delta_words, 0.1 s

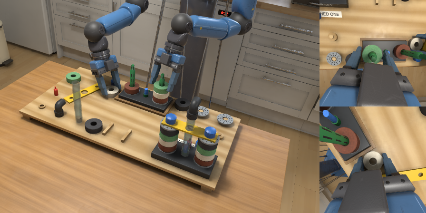R -131 684 996, 30 91 -29, -69 0 -72, 56. L 58 612 943, -24 90 -35, -83 0 56, 65. Base. Camera 741, 5 60 80, 100 -8 0

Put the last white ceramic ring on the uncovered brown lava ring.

R up 1 close 6 L up 1 open 7 B500500500
